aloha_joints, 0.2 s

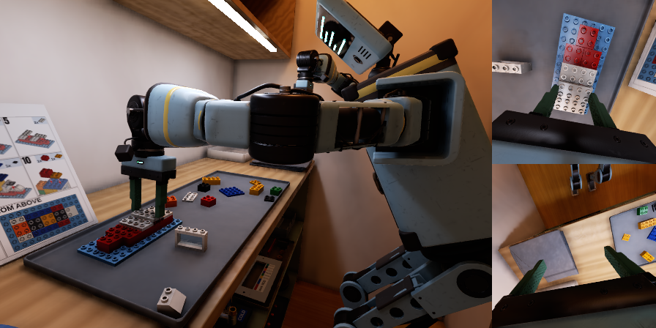R joints 152 46 -90 113 -59 102 -110, 401 -201 1126, -1 0 -100, 0 100 0, 110. L joints 112 65 -83 78 83 -92 -73, 536 518 894, -1 7 -100, 100 8 -1, 57. Torso joints 386. Camera 115 890 1125, 43 -87 -22, -89 -46 6
[1.951, 1.140, -1.448, 1.364, 1.455, -1.607, -1.269, 0.51, 2.646, 0.809, -1.576, 1.978, -1.025, 1.785, -1.913, 1.00, 0.386]

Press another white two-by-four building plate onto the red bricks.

[1.939, 1.146, -1.430, 1.333, 1.505, -1.594, -1.306, 0.42, 2.646, 0.809, -1.576, 1.978, -1.025, 1.785, -1.913, 1.00, 0.386]
